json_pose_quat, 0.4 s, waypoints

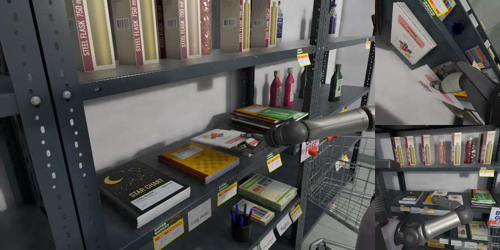R 550 -239 107, 98 -1 18, 18 0 -98, 4, tips 13 38 103, 17 53 105, 3 54 104, -11 53 102. Base. Camera 57 502 459, 68 -65 -32, -70 -71 -5
{"arm": {"position": [0.550, -0.239, 0.107], "rotation": [0.541, -0.449, 0.454, -0.547], "gripper": 0.004, "thumb": [0.013, 0.038, 0.103], "index": [0.017, 0.053, 0.105], "middle": [0.003, 0.054, 0.104], "ring": [-0.011, 0.053, 0.102]}, "base": [0.000, 0.000, 0.000]}

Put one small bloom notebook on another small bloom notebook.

{"arm": {"position": [0.527, -0.378, 0.104], "rotation": [0.545, -0.450, 0.449, -0.547], "gripper": 0.000, "thumb": [0.014, 0.055, 0.095], "index": [0.017, 0.042, 0.101], "middle": [0.004, 0.050, 0.103], "ring": [-0.010, 0.051, 0.101]}}
